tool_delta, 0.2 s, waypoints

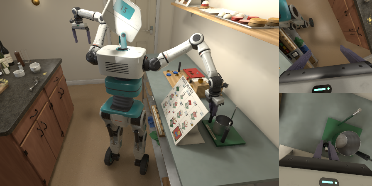R 494 731 828, 20 98 5, 26 0 -97, 21. L -532 451 1519, 0 100 0, -96 0 27, 128. Base. Camera 835, 0 56 83, 100 1 0

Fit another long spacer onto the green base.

R500500500500500501512 L500500500
